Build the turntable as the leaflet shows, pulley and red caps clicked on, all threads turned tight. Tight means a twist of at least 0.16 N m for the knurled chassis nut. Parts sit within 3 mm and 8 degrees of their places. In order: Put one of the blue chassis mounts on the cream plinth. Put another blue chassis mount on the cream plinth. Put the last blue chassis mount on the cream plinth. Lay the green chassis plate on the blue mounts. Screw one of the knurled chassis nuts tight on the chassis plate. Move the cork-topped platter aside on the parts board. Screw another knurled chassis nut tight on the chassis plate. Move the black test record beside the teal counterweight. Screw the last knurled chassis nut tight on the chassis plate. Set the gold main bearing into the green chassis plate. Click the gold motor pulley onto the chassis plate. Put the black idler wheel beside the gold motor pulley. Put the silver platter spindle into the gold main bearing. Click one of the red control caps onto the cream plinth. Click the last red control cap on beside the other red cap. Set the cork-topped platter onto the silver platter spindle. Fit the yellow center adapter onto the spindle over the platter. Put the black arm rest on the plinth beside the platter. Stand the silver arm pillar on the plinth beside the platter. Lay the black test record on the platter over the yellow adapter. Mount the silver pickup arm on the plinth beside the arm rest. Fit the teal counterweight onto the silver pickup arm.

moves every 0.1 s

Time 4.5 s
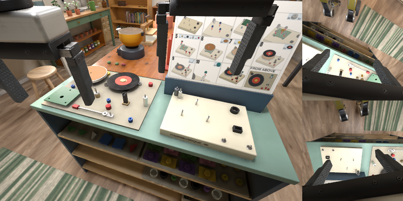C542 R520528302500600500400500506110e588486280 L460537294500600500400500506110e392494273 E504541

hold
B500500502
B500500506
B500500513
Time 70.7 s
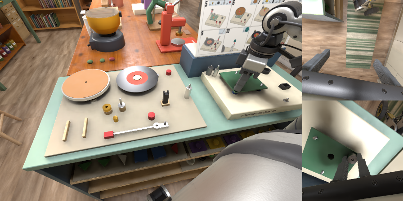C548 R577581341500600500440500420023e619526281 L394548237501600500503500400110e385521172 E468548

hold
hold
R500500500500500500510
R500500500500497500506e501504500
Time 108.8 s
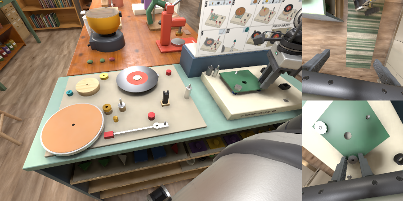C548 R601581345500600500522500598029e620531275 L394547237500600500504500400110e386520171 E468548

R500500500500442500500e500499500
R500500500500443500500
R501500500500443500500e500501500
R500500500499443500500
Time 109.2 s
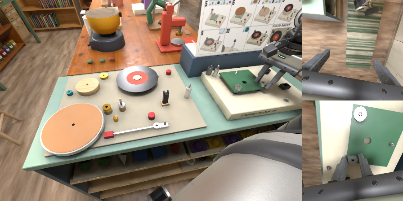C548 R601580345500600500439500579029e620530275 L394547237500600500504500400110e386520171 E468548

R500500500500443500500e500500500
R500500500500442500500
R500500500500446500482e499501502
R500500500500467500500
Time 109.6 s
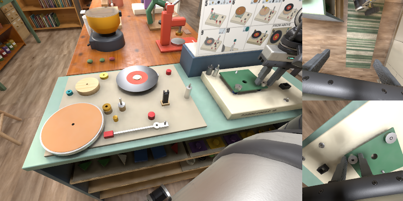C548 R601581345500600500400500506022e620530275 L394547237500600500504500400110e386520171 E468548

R500500500500492500500
R500500500500522500500
R500500500500547500500e500501500
R500500500500556500500
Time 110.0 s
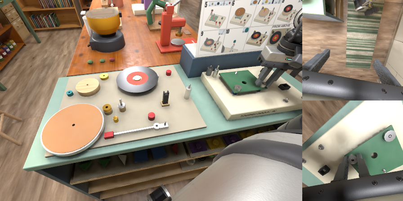C548 R601581345500600500405500532021e620531275 L394548237500600500504500400110e386521171 E468548

R500500500500557500500e500501500
R500500500500558500500
R500500500500558500500e500502499
R501500500500557500500
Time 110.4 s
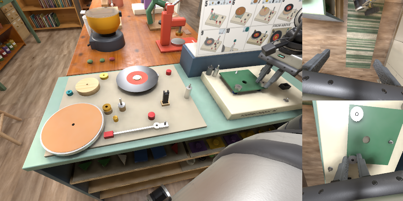C548 R601580345500600500463500593021e620531275 L394547237500600500504500400110e386520171 E468548

R501500500500557500500e500501500
R501500500500558500500
R501500500500558500500e500501500
R501500500500557500500 Le501498498
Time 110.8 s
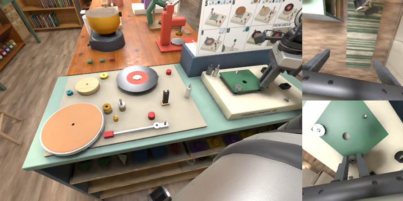C548 R601580345500600500548500588021e620530275 L394547237500600500504500400110e386520172 E468548

R501500500499557500500e500501500
R500500499499558500500
R500500499499558499500e500502500
R500500499499557500500
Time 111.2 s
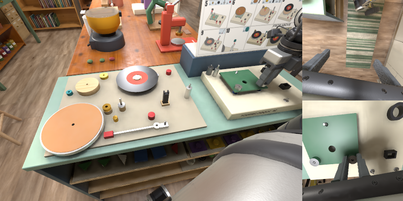C548 R601580345500600500598500520021e620531275 L394547237500600500504500400110e386520171 E468548

R500500499500557500500e500502499
R500500499500557500500
R500500499499557500500e500501500
R500500499499558500500
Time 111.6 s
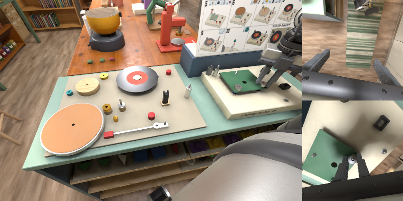C548 R601581345500600500579500438021e620531275 L394547237500600500504500400110e386520171 E468548

R500500499500558500500e500503499
R500500499500557500500
R500500500500557500500
R500500500500557500500e500500500
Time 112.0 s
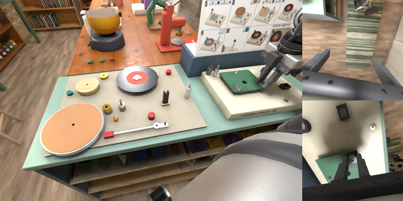C548 R601581345500600500503500400021e620531275 L394547237500600500504500400110e386520171 E468548

R500500500500557501500
R500500500500558501500e500503499
R500500500500554500500
R500500500500533500500
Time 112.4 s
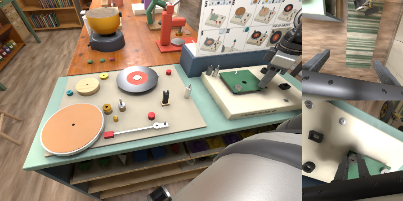C548 R601581345500600500427500432021e620532275 L394547237500600500504500400110e386520171 E468548

R500500500500511500500
R500500500500502500500
hold
hold
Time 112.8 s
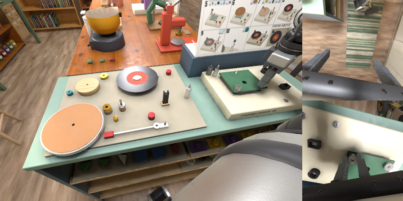C548 R601581345500600500420500440021e620532275 L394547237500600500504500400110e386520171 E468548

R500500500500500500510
R500500500500496500508
R500500500500476500500e500501500
R500500500500454500500
